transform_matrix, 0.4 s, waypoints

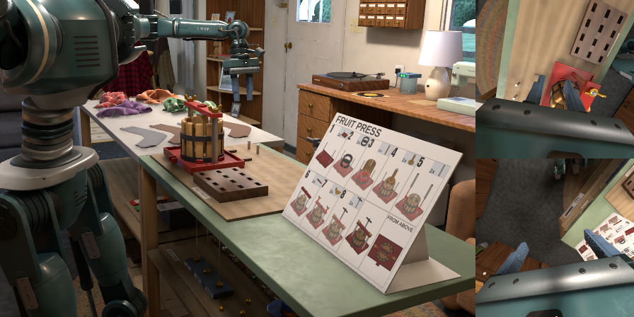R 381 -249 520, 0 0 -100, 0 100 0, 110. L 316 548 246, 12 -11 -99, -68 -73 0, 38. Base. Camera 724 -1062 519, -24 93 -28, 97 26 1
right matrix: -1.000 0.000 0.001 0.381 0.000 1.000 0.000 -0.249 -0.001 0.000 -1.000 0.520; gripper: 0.110
left matrix: 0.720 -0.684 0.119 0.316 -0.674 -0.729 -0.114 0.548 0.165 0.002 -0.986 0.246; gripper: 0.038
base: 0.000 0.000 0.000

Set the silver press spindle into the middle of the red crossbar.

right matrix: -1.000 0.000 0.000 0.382 0.000 1.000 0.001 -0.250 0.000 0.001 -1.000 0.520
left matrix: 0.665 -0.724 0.183 0.459 -0.698 -0.690 -0.194 0.482 0.267 0.002 -0.964 0.228
